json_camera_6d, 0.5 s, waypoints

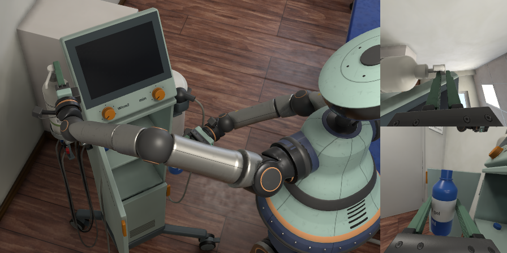R -50 102 1755, -76 50 -40, -64 -63 44, 53. L -383 -169 1528, -32 -77 55, 5 -59 -81, 11. Camera 2414, 5 -60 -80
{"right": {"position": [-0.050, 0.102, 1.755], "rotation": [0.034, -0.592, -0.805, -0.644, -0.629, 0.435], "gripper": 0.053}, "left": {"position": [-0.383, -0.169, 1.528], "rotation": [-0.946, 0.230, -0.226, 0.048, -0.591, -0.805], "gripper": 0.011}}

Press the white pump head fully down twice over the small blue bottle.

{"right": {"position": [-0.050, 0.102, 1.755], "rotation": [0.038, -0.593, -0.804, -0.643, -0.630, 0.434], "gripper": 0.048}, "left": {"position": [-0.382, -0.172, 1.522], "rotation": [-0.946, 0.230, -0.227, 0.050, -0.590, -0.805], "gripper": 0.000}}
